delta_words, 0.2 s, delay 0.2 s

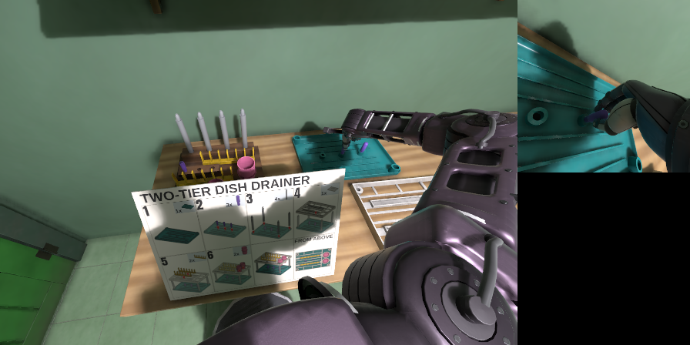R 333 503 530, 16 99 -3, 42 -4 91, 8, tips 13 26 104, 21 47 105, 6 47 105, -8 36 47, -18 35 42. Base. Camera 565, 0 78 62, 100 0 0

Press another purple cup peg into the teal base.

R down 11 close 8t504513496i497490496m500498499r500500500l500500500 B500500500
